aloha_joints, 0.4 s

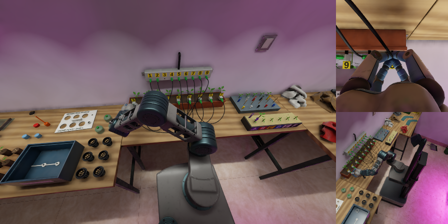R joints 11 -86 42 98 55 14 5, 592 327 113, 81 -3 -58, 43 70 57, 2, tips 0 -10 159, 13 0 159, 0 11 155, -8 0 155. Torso joints 536. Base. Head -8 50. Camera 15 152 724, 64 -9 -76, -14 -99 0
[0.187, -1.504, 0.732, 1.716, 0.955, 0.237, 0.094, 0.01, 0.000, -0.010, 0.159, 0.013, 0.000, 0.159, 0.000, 0.011, 0.155, -0.008, 0.000, 0.155, 0.536, 0.000, 0.000, 0.000, -0.141, 0.872]

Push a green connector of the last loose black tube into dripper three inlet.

[0.190, -1.485, 0.740, 1.705, 0.943, 0.229, 0.083, 0.00, 0.000, 0.007, 0.149, -0.011, 0.000, 0.145, 0.000, -0.003, 0.147, 0.006, 0.000, 0.146, 0.536, 0.000, 0.000, 0.001, -0.141, 0.871]
